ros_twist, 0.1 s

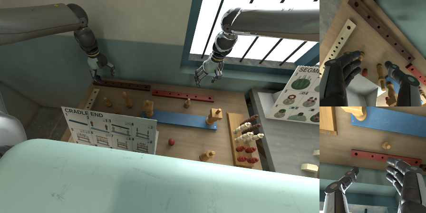R 605 -177 933, 0 1 -100, -22 98 1, 66, tips 0 -43 145, 23 41 147, 0 41 147, -23 40 147. L 583 390 911, -1 0 -100, 60 -80 -1, 57, tips 0 39 145, 23 -36 147, 0 -37 147, -23 -36 146. Base. Head 8 60. Camera 122 10 1446, 49 7 -87, 14 -99 0

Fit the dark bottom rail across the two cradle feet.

right_twist: {linear: {x: 0.000, y: 0.000, z: 0.000}, angular: {x: 0.00, y: 0.00, z: 0.00}}
right_gripper: {position: 0.067}
right_thumb: {thumb_x: 0.000, thumb_y: 0.000, thumb_z: 0.000}
right_index: {index_x: 0.000, index_y: 0.000, index_z: 0.000}
right_middle: {middle_x: 0.000, middle_y: 0.000, middle_z: 0.000}
right_ring: {ring_x: 0.000, ring_y: 0.000, ring_z: 0.000}
left_twist: {linear: {x: 0.044, y: -0.021, z: -0.081}, angular: {x: 0.04, y: 0.02, z: 0.72}}
left_gripper: {position: 0.058}
left_thumb: {thumb_x: 0.000, thumb_y: 0.000, thumb_z: 0.000}
left_index: {index_x: 0.000, index_y: 0.000, index_z: 0.000}
left_middle: {middle_x: 0.000, middle_y: 0.000, middle_z: 0.000}
left_ring: {ring_x: 0.000, ring_y: 0.000, ring_z: 0.000}
cmd_vel: {linear: {x: 0.000, y: 0.000}, angular: {z: 0.00}}
head: {pan: 0.00, tilt: 0.00}
